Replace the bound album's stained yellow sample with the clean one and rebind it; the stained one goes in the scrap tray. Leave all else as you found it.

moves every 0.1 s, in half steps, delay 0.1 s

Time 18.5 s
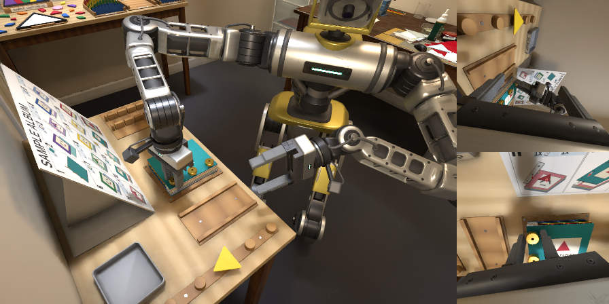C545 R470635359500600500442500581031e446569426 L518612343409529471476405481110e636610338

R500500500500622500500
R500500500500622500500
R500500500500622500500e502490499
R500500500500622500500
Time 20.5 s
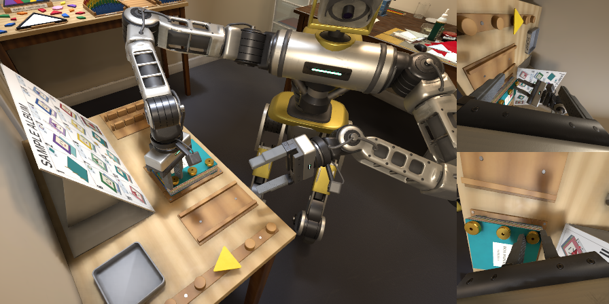C545 R470635359500600500434499425031e447565426 L518612343409529471476405481110e636610338

hold
R500500500500504500500
hold
hold
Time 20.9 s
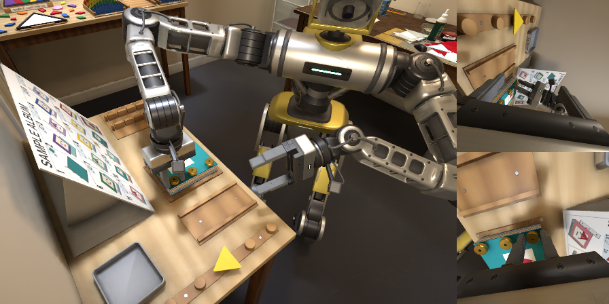C545 R470635359500600500420500440031e447565426 L518612343409529471476405481110e636610338

R500500500500500500469
hold
hold
hold
R500500500500490500500
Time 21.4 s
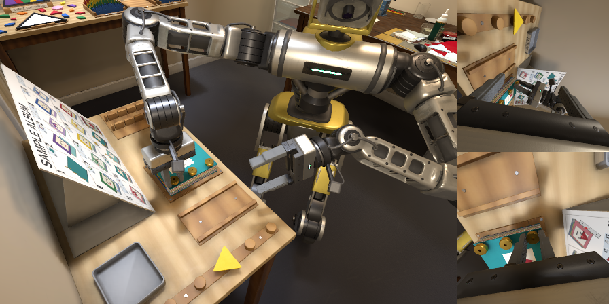C545 R470635359500600500420500440024e447565426 L518612343409529471476405481110e636610338

R500500500500450500500
R500500500500406500500e500500500
R500500500500382500500
R500500500500378500500
